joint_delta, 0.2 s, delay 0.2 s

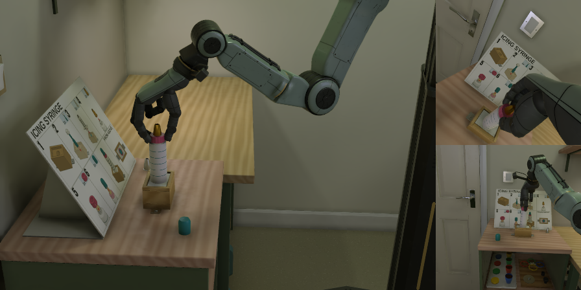R joints -38 19 107 -14 -91 19, 560 336 180, -1 0 -100, 97 25 -1, 27, tips 19 32 148, 31 78 150, 7 78 149, -13 52 67. Torso joints 753. Camera 100 1519 703, 23 -89 -40, -97 -26 1

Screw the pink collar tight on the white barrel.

R424562397285374858485t503524493i498487496m500489495r500500500
